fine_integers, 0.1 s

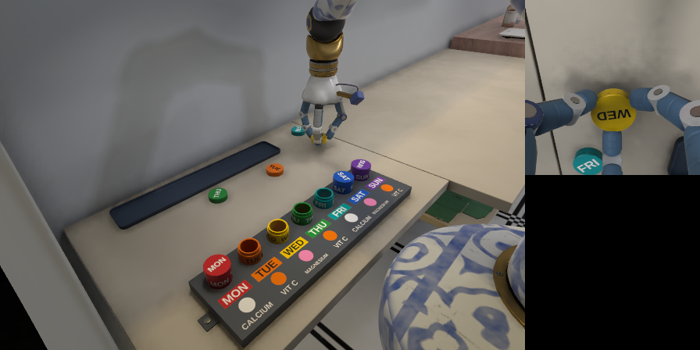R 554 -219 36, 0 -1 -100, 50 86 0, 32, tips 0 -23 146, 21 12 146, -22 12 146. Base. Camera 132 347 395, 62 -55 -56, -69 -72 -5
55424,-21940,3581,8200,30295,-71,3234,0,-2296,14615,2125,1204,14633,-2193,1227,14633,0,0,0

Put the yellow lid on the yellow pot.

53579,-18225,6343,8200,30310,-77,1755,0,-1123,14111,510,291,13825,-575,335,13853,-9,-17,0
